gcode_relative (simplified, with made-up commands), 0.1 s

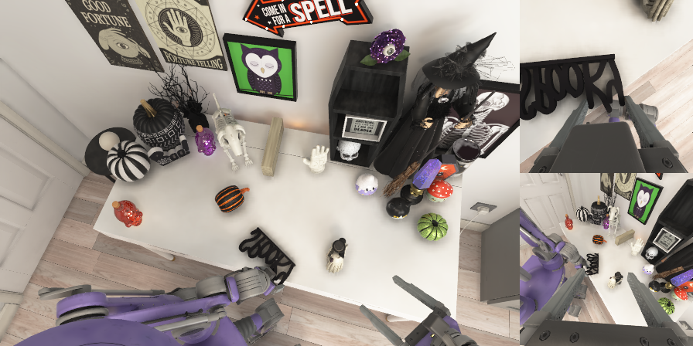R 363 -59 471, -12 76 -64, 99 14 -2, 80. L 194 156 15, 28 7 -96, 24 -97 0, 67. Camera 190 -41 1213, 12 42 -90, 87 -49 -11

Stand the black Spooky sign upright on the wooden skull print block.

T2 G91 G1 X7.6 Y7.7 Z2.1 A-0.1 B0.0 C-2.9 S57.3
